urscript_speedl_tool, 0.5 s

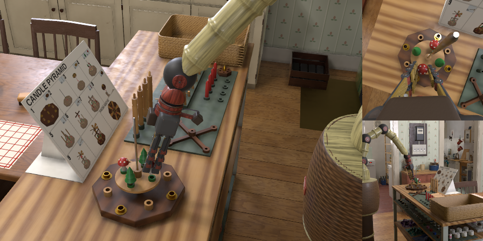R -67 773 916, -27 96 -4, -13 0 99, 29. Base. Camera 907, 1 57 82, 100 -2 0

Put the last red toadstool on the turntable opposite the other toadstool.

speedl(in_tool([-0.009, -0.006, 0.017, 0.00, 0.00, 0.00]), a=5)
rq_move(255)
set_base([0.000, 0.000, 0.000])
